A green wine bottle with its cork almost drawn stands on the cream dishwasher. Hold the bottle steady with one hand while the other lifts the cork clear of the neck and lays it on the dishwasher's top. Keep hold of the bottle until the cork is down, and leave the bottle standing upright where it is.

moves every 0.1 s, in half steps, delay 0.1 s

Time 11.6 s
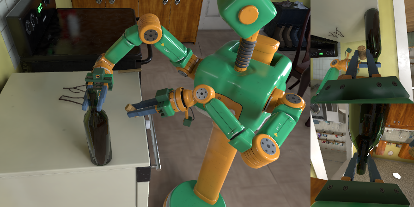C541 R463615374500500400600500500028e501582433 L487633390415549517482502402022e573622348

L508578501493498464500
L510578499493498464500
L511576498493498464500e474504528
L510574499493498464500e471504533
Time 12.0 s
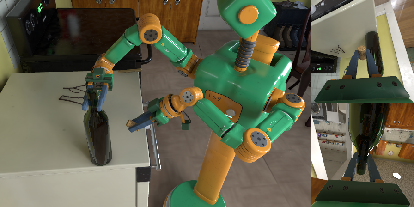C541 R463616374500500400600500500028e501582433 L488650390430571513484502401022e569621352

L510572499493498464500e473504536
L510574499491498465500e473508542
L510574499494498468500
L508566501497500481500
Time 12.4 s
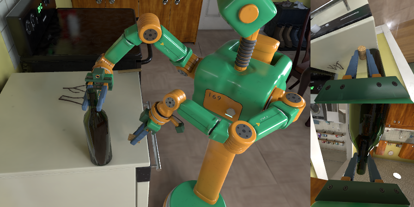C541 R463615374499500400600500499028e500581433 L489666389451587508485501401022e563623359

L507554499498500494500
L504530499
L503510500
hold
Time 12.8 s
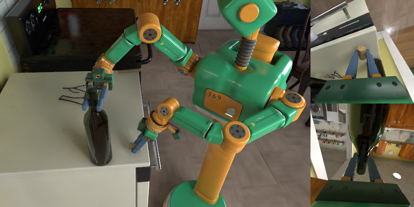C541 R463615374500500400600500500028e500581433 L490676389456590506486500401022e561627363

hold
hold
L503504500
L502508499
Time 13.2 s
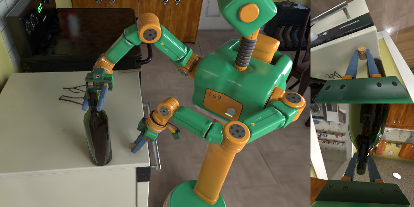C541 R463615374500500400600500500028e500581433 L490676389456590506486500401022e561627363

L502510499
L503510500
L503510500
L503510500
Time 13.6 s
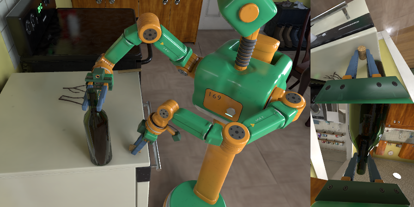C541 R463615374500500400600500500028e500581433 L490678389456590506486500401022e561628363

L503508500
L503500500
hold
hold
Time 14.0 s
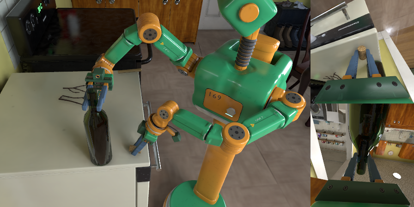C541 R463615374500500400600500500028e500581433 L490679389456590506485500401022e562628363

hold
hold
hold
L501500502500500500516
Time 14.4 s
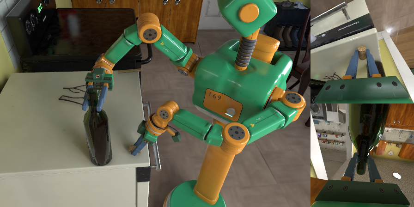C541 R463615374500500400600500500028e500581433 L490679389456590506486500401022e562628363

hold
hold
hold
L503498500
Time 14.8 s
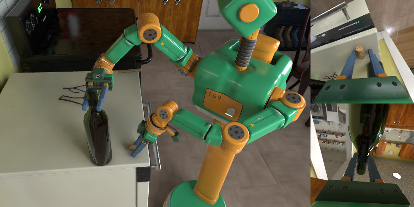C541 R463615374500500400600500500028e500581433 L490679389457590506486500401038e561628363

L503484500
L506468500
L516450500
L530438498
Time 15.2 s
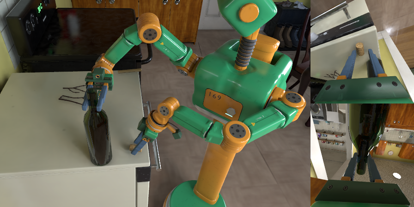C541 R463615374500500400600500500028e500581433 L490674389456590506486500401038e561626363

L550440499
L565452499
L568462499
L561468500
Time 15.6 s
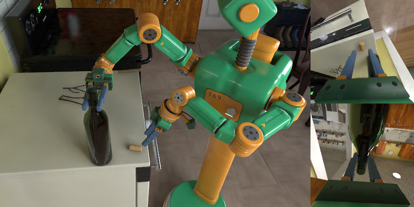C541 R463615374500499400600500500028e500581433 L501662389456589506486500401038e565621356

L538480501
L516494500
hold
hold
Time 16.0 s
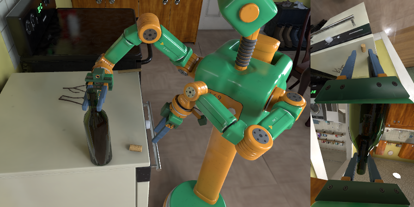C541 R463615374500499400600500500028e500581433 L507659389456590506486500401038e569619352

R503500500500500500532
hold
hold
hold
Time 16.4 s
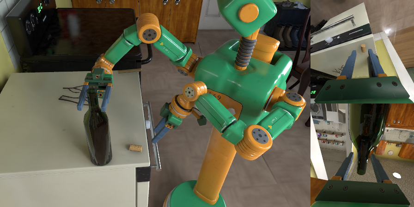C541 R463616374500499400600499500060e500581433 L507659389456590507486500401038e569619352

R505498503
R505498522
R505498546
R505500573
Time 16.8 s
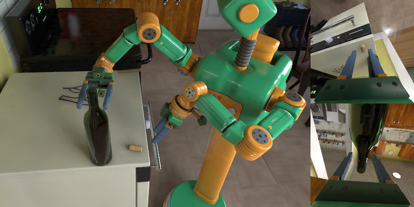C541 R463616377500500400600500500060e500581434 L507659389456590507486500401038e569619352

R506500593500500500500
R506500593
R506500577
R507500544
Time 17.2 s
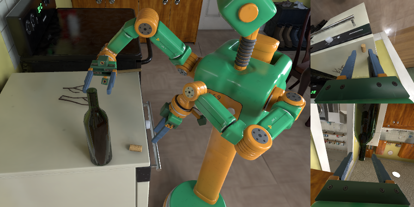C541 R463615396499499400600500499060e499581443 L507659389456590507486500401038e569619352

R505500515
hold
hold
hold
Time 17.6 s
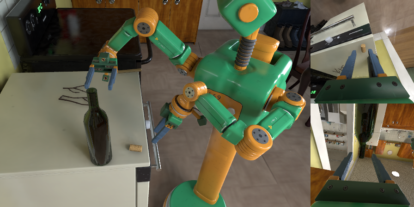C541 R463616399499499400600500499060e498581445 L507659389456590507486500401038e569619351

hold
R505498503
R507498502
hold
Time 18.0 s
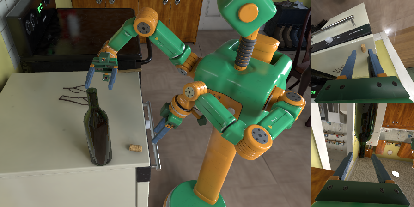C541 R463615399499499400600500499060e498581446 L507659389456590507486500401038e569619352

hold
hold
R504498502
hold
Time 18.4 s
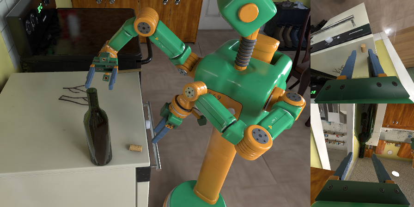C541 R463615399500499400600500500060e498581446 L507659389456590507486500401038e569619352

hold
hold
hold
hold
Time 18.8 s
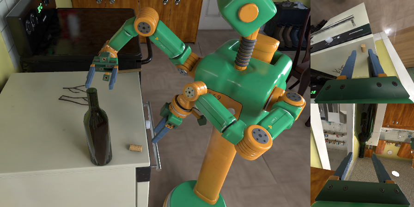C541 R463615400500499400600500500060e498581446 L507659389456590507486500401038e569619352

hold
hold
hold
hold
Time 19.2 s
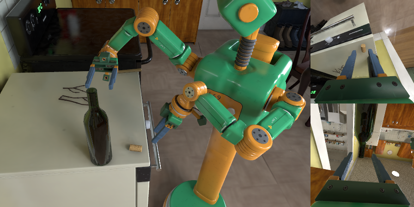C541 R463615400500499400600500500060e498581446 L507659389456590507486500401038e569619352

hold
hold
hold
hold
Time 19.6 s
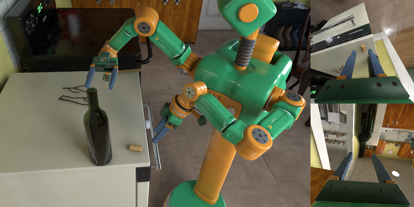C541 R463615400500499400600500500060e498581446 L507659389456590507486500401038e569619352

done
